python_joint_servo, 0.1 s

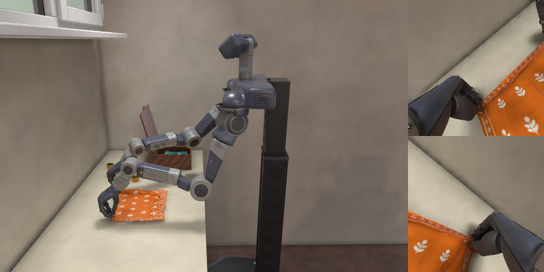R joints -15 54 -34 38 7 -54 34, 661 53 837, 0 0 -100, 99 14 0, 0, tips 15 37 125, 21 50 126, 3 50 127, -13 48 122, -28 50 110. L joints 26 30 -23 74 9 -70 4, 590 291 836, -7 -1 -100, -99 -14 7, 0, tips 16 -39 124, 22 -51 126, 4 -48 125, -13 -49 122, -28 -51 110. Torso joints 615. Base. Camera 66 1431 1542, 10 -95 -29, -99 -11 0
right.servo_j([-0.267, 0.936, -0.587, 0.662, 0.115, -0.949, 0.600])
right.gripper.move(0.000)
right.move_thumb(0.015, 0.037, 0.125)
right.move_index(0.021, 0.050, 0.126)
right.move_middle(0.003, 0.050, 0.127)
right.move_ring(-0.013, 0.048, 0.122)
right.move_little(-0.028, 0.050, 0.110)
left.servo_j([0.453, 0.532, -0.393, 1.299, 0.158, -1.215, 0.075])
left.gripper.move(0.000)
left.move_thumb(0.016, -0.039, 0.124)
left.move_index(0.022, -0.051, 0.126)
left.move_middle(0.004, -0.048, 0.125)
left.move_ring(-0.013, -0.049, 0.122)
left.move_little(-0.028, -0.051, 0.110)
torso.move(0.615)
base.move(0.000, 0.000, 0.000)

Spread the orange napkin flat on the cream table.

right.gripper.move(0.031)
right.move_thumb(0.015, 0.019, 0.125)
right.move_index(0.021, 0.074, 0.126)
right.move_middle(0.003, 0.074, 0.127)
right.move_ring(-0.014, 0.074, 0.123)
right.move_little(-0.029, 0.077, 0.110)
left.gripper.move(0.029)
left.move_thumb(0.015, -0.019, 0.125)
left.move_index(0.021, -0.074, 0.127)
left.move_middle(0.004, -0.073, 0.127)
left.move_ring(-0.014, -0.075, 0.123)
left.move_little(-0.029, -0.074, 0.110)
